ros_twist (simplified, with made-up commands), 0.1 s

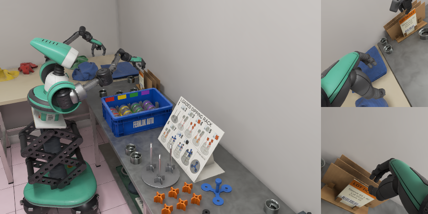R 719 137 188, 35 -3 -94, 94 -2 35, 14, tips 15 33 124, 23 62 125, 6 62 125, -10 40 65, -22 39 59. L 459 383 263, 0 0 -100, -100 0 0, 67, tips 15 -6 125, 24 -87 126, 6 -88 125, -10 -40 66, -21 -39 59. Base. Camera -99 -1885 1059, 39 78 -49, 90 -43 1

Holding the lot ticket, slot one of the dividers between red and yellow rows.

right_twist: {linear: {x: 0.002, y: 0.001, z: -0.003}, angular: {x: 0.00, y: 0.00, z: 0.00}}
right_gripper: {position: 0.018}
right_thumb: {thumb_x: 0.000, thumb_y: 0.000, thumb_z: 0.000}
right_index: {index_x: 0.000, index_y: 0.000, index_z: 0.000}
right_middle: {middle_x: 0.000, middle_y: 0.000, middle_z: 0.000}
right_ring: {ring_x: 0.000, ring_y: 0.000, ring_z: 0.000}
right_little: {little_x: 0.000, little_y: 0.000, little_z: 0.000}
left_twist: {linear: {x: 0.000, y: 0.000, z: 0.000}, angular: {x: 0.00, y: 0.00, z: 0.00}}
left_gripper: {position: 0.067}
left_thumb: {thumb_x: 0.000, thumb_y: 0.000, thumb_z: 0.000}
left_index: {index_x: 0.000, index_y: 0.000, index_z: 0.000}
left_middle: {middle_x: 0.000, middle_y: 0.000, middle_z: 0.000}
left_ring: {ring_x: 0.000, ring_y: 0.000, ring_z: 0.000}
left_little: {little_x: 0.000, little_y: 0.000, little_z: 0.000}
cmd_vel: {linear: {x: 0.000, y: 0.000}, angular: {z: 0.00}}
